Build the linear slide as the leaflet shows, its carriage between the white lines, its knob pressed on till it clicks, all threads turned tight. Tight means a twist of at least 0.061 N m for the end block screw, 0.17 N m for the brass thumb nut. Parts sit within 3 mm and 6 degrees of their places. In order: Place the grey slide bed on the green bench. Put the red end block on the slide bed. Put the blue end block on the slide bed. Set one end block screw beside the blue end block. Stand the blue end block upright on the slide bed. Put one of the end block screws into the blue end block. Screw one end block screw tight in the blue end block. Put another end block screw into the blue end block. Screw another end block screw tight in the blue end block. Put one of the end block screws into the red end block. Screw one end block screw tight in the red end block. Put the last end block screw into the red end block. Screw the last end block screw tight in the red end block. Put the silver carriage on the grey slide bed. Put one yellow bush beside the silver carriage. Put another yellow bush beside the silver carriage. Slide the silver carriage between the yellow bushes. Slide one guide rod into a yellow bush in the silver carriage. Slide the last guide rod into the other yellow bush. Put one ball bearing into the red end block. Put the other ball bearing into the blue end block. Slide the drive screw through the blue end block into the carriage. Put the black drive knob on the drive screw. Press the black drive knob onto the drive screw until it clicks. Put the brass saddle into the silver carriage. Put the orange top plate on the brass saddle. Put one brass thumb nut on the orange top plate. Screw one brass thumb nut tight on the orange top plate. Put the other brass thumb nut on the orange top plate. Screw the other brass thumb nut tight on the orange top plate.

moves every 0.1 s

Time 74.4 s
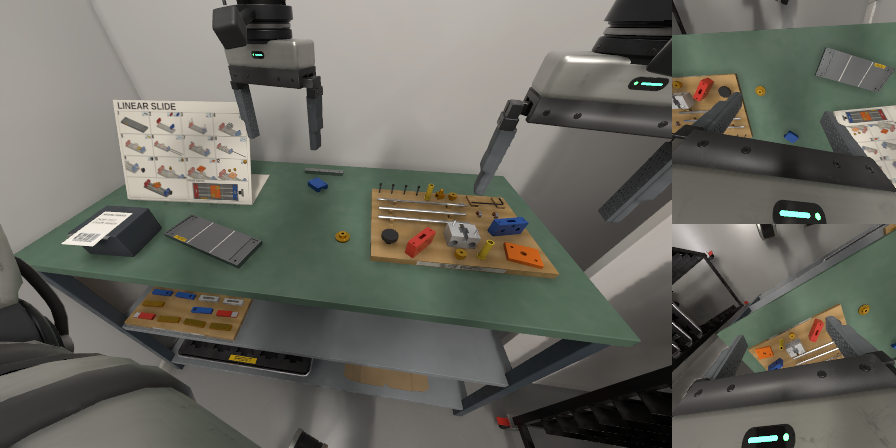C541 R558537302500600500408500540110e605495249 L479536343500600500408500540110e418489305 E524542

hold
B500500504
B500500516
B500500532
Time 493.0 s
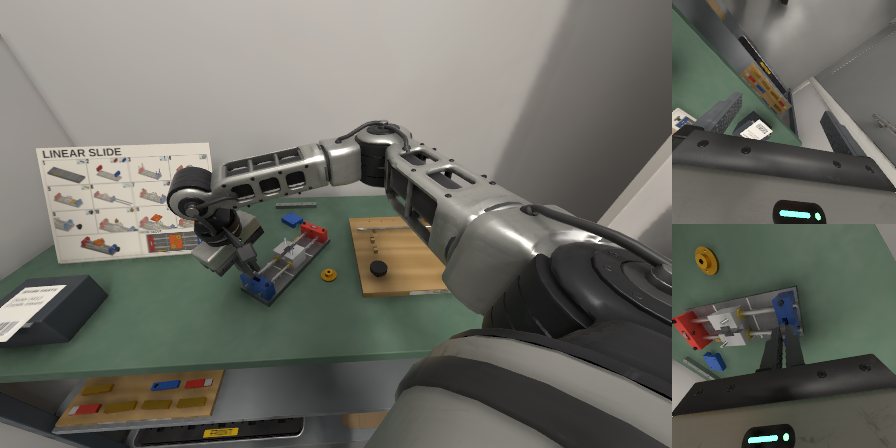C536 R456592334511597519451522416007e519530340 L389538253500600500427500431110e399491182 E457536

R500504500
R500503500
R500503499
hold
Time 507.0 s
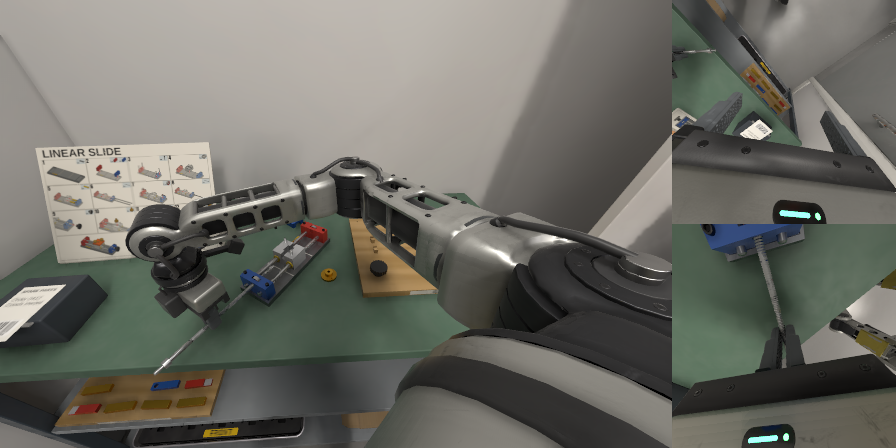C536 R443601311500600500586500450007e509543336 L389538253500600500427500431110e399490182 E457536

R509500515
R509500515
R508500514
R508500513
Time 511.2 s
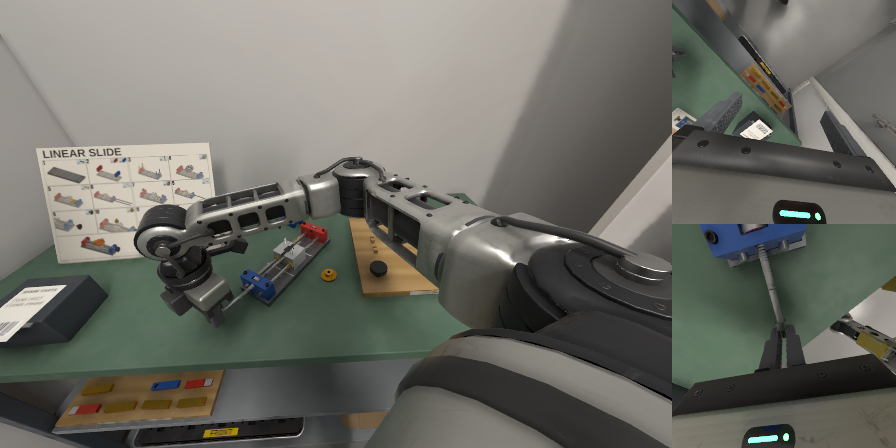C536 R444602313500600500587500450008e512543337 L389538253500600500427500431110e399491182 E457536

R511500520
R509500516
R507500512
R506500509
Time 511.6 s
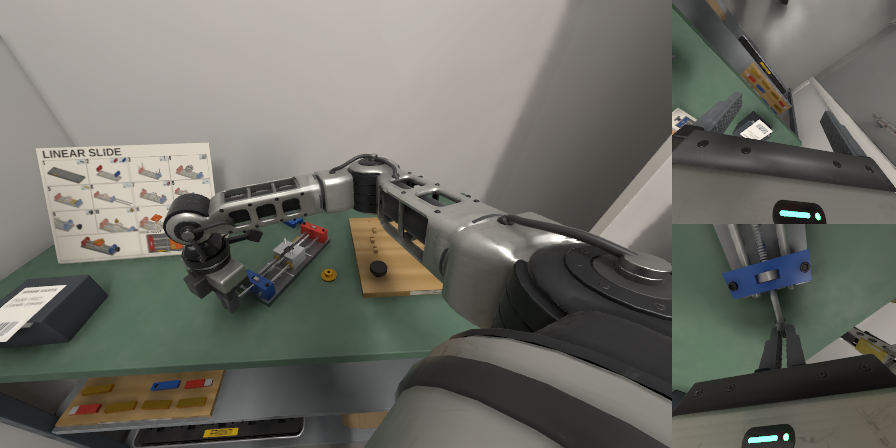C536 R448602320500600500587500450008e517543339 L389538253500600500427500431110e399491182 E457536

R503500505
R501500502
hold
hold
R501500501
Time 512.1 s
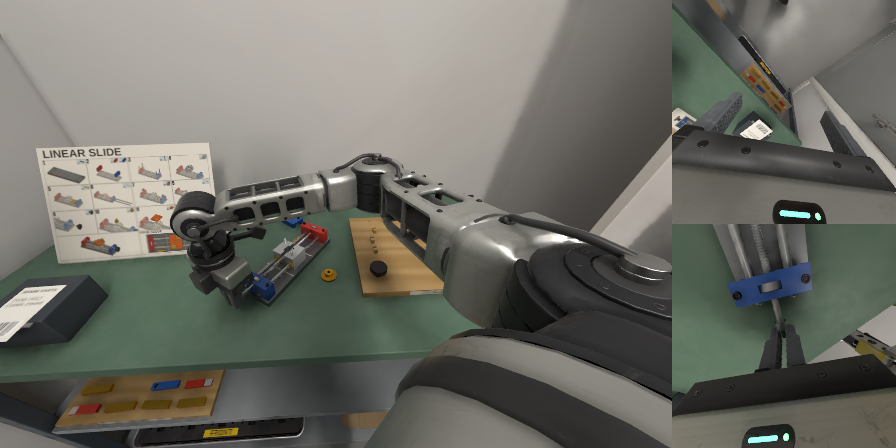C536 R449602321500600500587500450008e519543340 L389538253500600500427500431110e399491182 E457536

R502500503
R502500504
R502500504
R502500504
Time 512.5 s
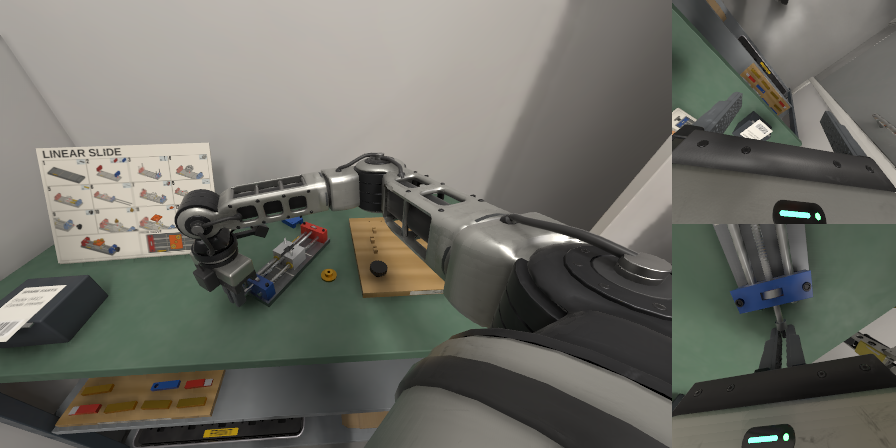C536 R450602323500600500587500450008e520543340 L389538253500600500427500431110e399491182 E457536

R503500505
R503500505
R502500504
R502500504
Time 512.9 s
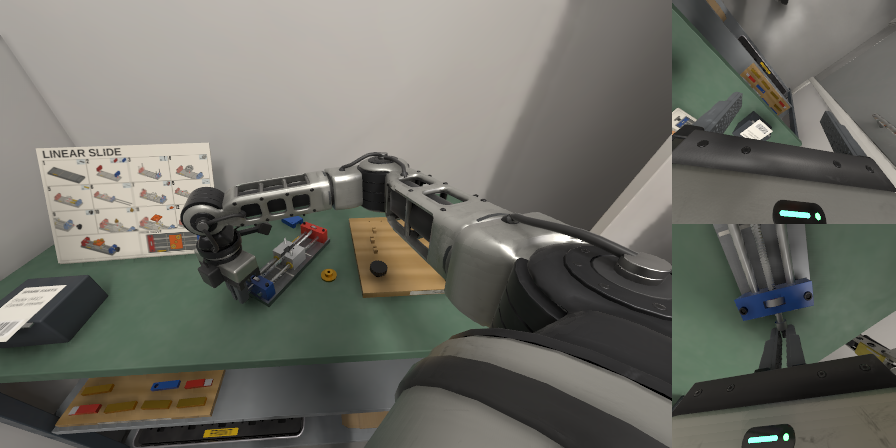C536 R451602325500600500587500450008e521543340 L389538253500600500427500431110e399491182 E457536

R503500504
R503500504
R502500504
R502500505
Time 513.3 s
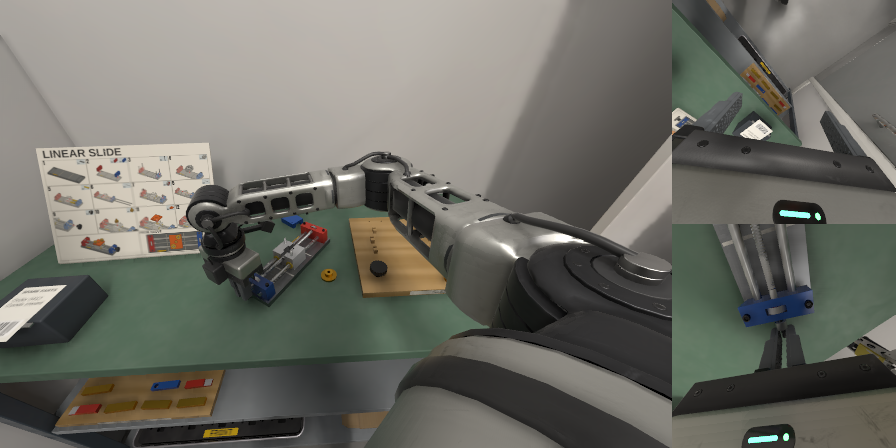C536 R452602327500600500587500450008e522542341 L389538253500600500427500431110e399491182 E457536

R503500505
hold
R501500501
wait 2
R500491500
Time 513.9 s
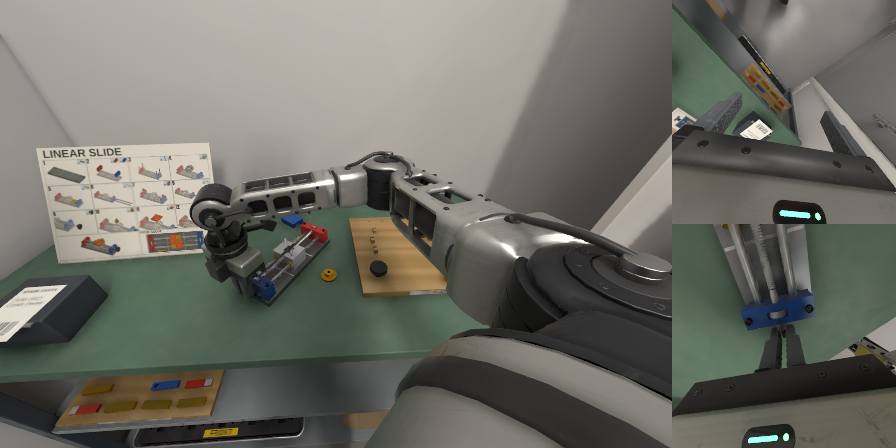C536 R452602327499600500587500450008e523542341 L389538253500600500427500431110e399491182 E457536

R502482500500501501540
R513479502499505505540
R528483505497509508540
R539488509496512511540
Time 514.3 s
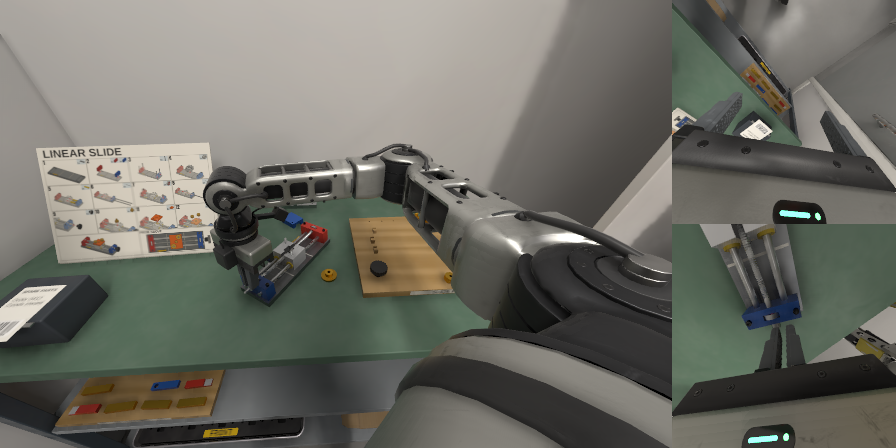C536 R458594329493600498583505444008e533540343 L389538253500600500427500431110e399491182 E457536

R544493510495513512540
R546495510494513512540
R547496511493513512523
R547497512493513512500
